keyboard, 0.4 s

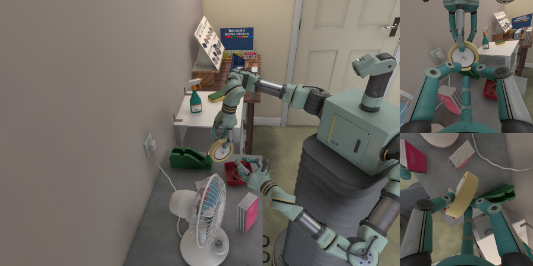R 27 789 935, -25 96 -11, -46 -2 89, 24, tips 0 -32 149, 9 10 148, -10 10 148. L 102 816 820, -51 0 86, 83 -26 49, 23, tips 0 20 147, 17 -10 147, -17 -10 146. Base. Camera 1107, -5 62 78, 100 8 0

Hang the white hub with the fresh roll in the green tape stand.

R> a63 f17 w64 k1 e6 x15 L> d44 s12 x1
